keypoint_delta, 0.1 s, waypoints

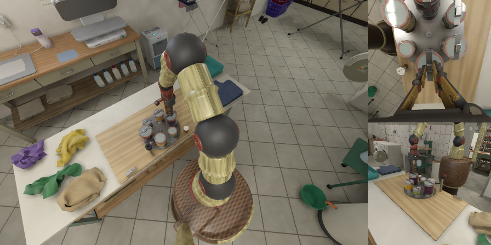R -97 839 593, 0 100 0, -62 0 78, 17. Camera 1003, 0 85 52, 100 0 0

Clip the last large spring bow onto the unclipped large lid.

R501515498494500508505500494
